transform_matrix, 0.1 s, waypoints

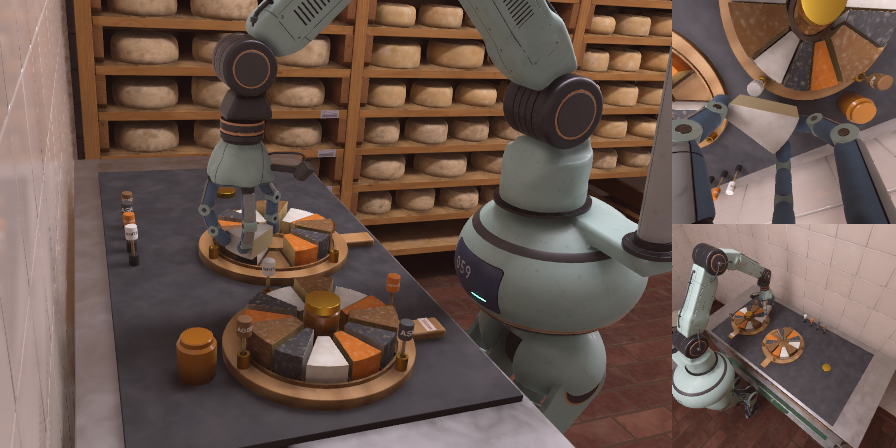R 504 22 953, 1 1 -100, 85 53 1, 58, tips 0 -70 147, 19 9 146, -18 10 146. Base. Camera 698 886 1359, -34 -85 -39, -94 34 8
matrix: -0.533 0.846 0.009 0.504 0.846 0.533 0.007 0.022 0.001 0.012 -1.000 0.953; gripper: 0.058; thumb: 0.000 -0.070 0.147; index: 0.019 0.009 0.146; middle: -0.018 0.010 0.146
base: 0.000 0.000 0.000

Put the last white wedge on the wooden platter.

matrix: -0.899 0.437 -0.003 0.435 0.437 0.899 0.000 -0.069 0.003 -0.001 -1.000 0.951; gripper: 0.044; thumb: 0.000 -0.061 0.148; index: 0.017 0.004 0.144; middle: -0.016 0.005 0.145
